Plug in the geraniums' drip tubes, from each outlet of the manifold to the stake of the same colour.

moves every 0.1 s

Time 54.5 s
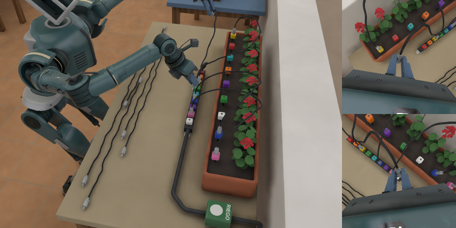C545 R523695488552584516558478422013e431670446 L551689603542582461416519449013e462670652

R520502536512508488500 L514496459484492494500
R513508539512508488500 L510501458485492494500
R507515539512508489500 L508506459485492495500
R502522536513509489500 L509509461485492495500e503506498
R499526533513509489500 L511512465486493495500
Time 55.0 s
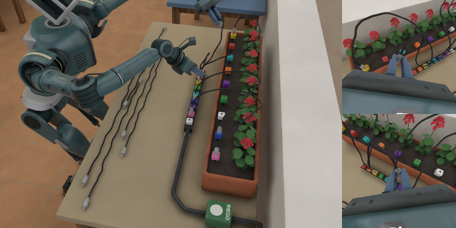C545 R530700508571566523541486410013e434673447 L557691581556564448427510433013e464673650

R497531529512509489500 L515514469487493495500
R497535525512508489500 L518518473487493495500
R497538520511507490500 L519523477489494496500
R497538514508505493500 L519527483493496498500
R498534509504502496500 L517527488496498499500
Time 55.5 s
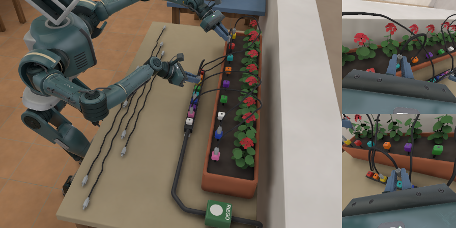C545 R529719520585548524528499404013e437689447 L566702567566549443435500424013e470679644

R499528504e502518501 L513525494
R499519501 L508518497
R500508500
L501501500
R500500500
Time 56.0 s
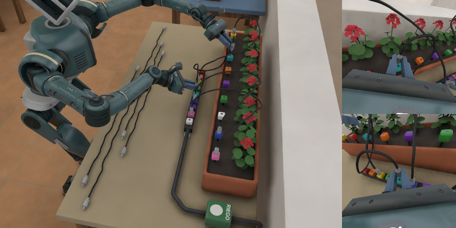C545 R528728521585546524527499404013e438694448 L570709565567548443435500424013e472683641

hold
hold
R500504503 L498504497
R500509506501500499500 L497509494
R500510505 L498510495
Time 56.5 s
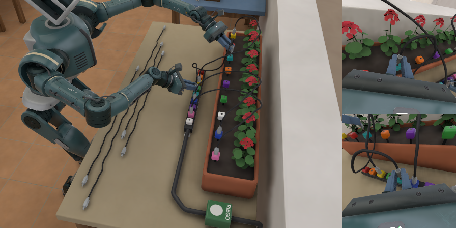C545 R528730523586545524527500404013e438696448 L569712563567548443435500424013e472683641

R500508501 L499508498
R500506500 L499506500
R500507500 L500507501
R500509500499500501500 L500509501
R500512500 L501512500501500501500
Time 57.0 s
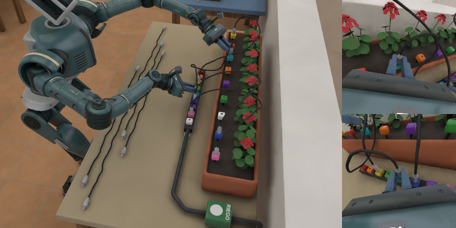C545 R529733523586545524527499404013e439699449 L569714563567547443435500424013e472685641

R499511500 L501512500
L501512500
hold
hold
R500515500500500504500 L501519500502500503500
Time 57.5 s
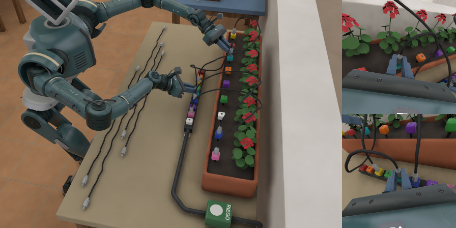C545 R528734523587544524527499404013e439700449 L569715563567547443435500424013e472685641

R500521500e502502503 L501526500503500503500
R499527500 L501532500
R499530500 L502538500503500504500
R500530500498500508500 L502539500505500508500
R500530500497500512500 L502539500508500511500
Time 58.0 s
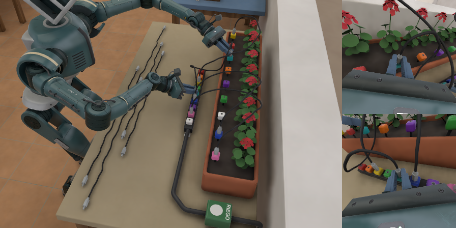C545 R529735523587544524527498404013e439702449 L569717563568545443436501424013e472687641

R499530500498500510500
R499527500499500506500 L501532500504500506500
R499518500500500504500 L501521500503500504500
R500507500500500503500 L501508500502501503500
R500500500500500503500 L501501500
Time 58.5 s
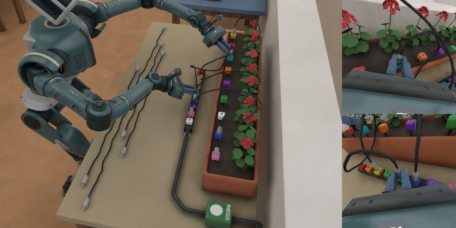C545 R529735523586544524527499404013e439701449 L569717563567547443435500424013e472686641

R500495500500500502500e500491499 L501495500501500502500
R499494500e500491499 L501494500
Le499493499
hold
hold
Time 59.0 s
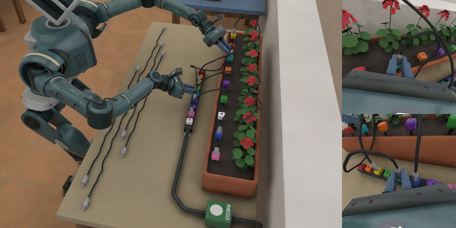C545 R529735523585546524527499404013e439699449 L569717563566549443435500424013e472684641

R499497500500500499515 L500497501499500498515
R499500500 L500500500
hold
R499503498 L499503501
R489493495 L490493507
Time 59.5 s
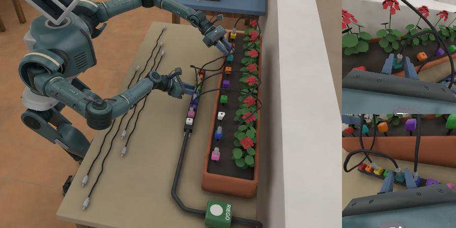C545 R528735522586546524527499404028e439699449 L568716564567547443435500424028e472685641

R479483492 L480485514501500501500
R475478489497498502500 L473483517506503502500
R477479486494496506500 L471485516512506504500
R479480483492494509500e484463487 L471488515515508505500
R480482482490493510500 L471490513516509506500
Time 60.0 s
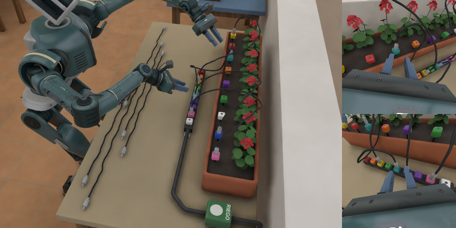C545 R515724515580555524534493406028e431688441 L554708572559561447429509430028e465678651

R480482479489493510500 L470493514516509506500
R480484477489493511500 L470495514516509506497
R480485473489492511500 L470496515516509506500
R480485472489492511497 L470497515516509506500
R480487470488492512500 L472499515515508505500e492488505
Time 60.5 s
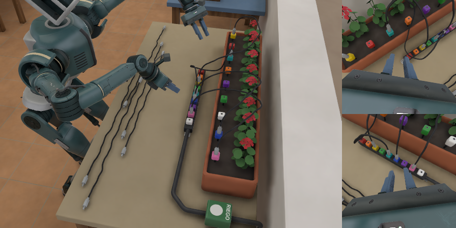C545 R504715502564574521549482414025e420675435 L538705580544580459417519447025e460673655

R480489470488491512500 L474500516514507505500
R480491468488491512500 L476501516514507505500
R480493468488491512500 L477502515513507505500
R480494467488492512500 L478503516513507505497
R480497467488492512497 L479504516513507505500
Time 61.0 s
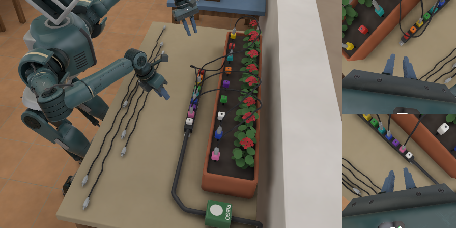C545 R493711484543590511566478428025e413671432 L525706589532591476409522464022e457669658

R480499467487492512500e491493498 L481505516512506504500
R479501467487492512500e492493499 L480507516512506504500
R479502468488492512500 L480509516513507505500
R478505469488492512500 L480511516513507505500
R477509470487491512500 L480514516514507505500
